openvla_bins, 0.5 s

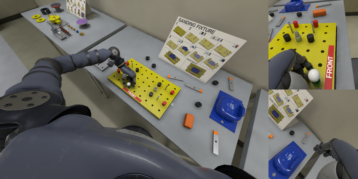R 549 75 257, 0 48 88, 43 -79 43, 96, tips 15 -12 123, 21 106 124, 4 106 125, -13 107 122, -28 104 102. L -36 -27 625, -9 81 58, -98 -16 8, 20, tips 15 -23 124, 15 -71 125, 7 -44 74, -10 -41 66, -22 -40 59. Base. Head 21 61. Camera 580, 0 -48 -88

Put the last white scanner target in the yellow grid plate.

128 128 128 128 128 128 255 128 128 128 128 128 128 128 128 128 128 128 128 128 128 128 122 98 91 128 122 118 52 128 128 128 128 128 128 128 128 128 128 128 128 128 128 128 128 128 128 128 128
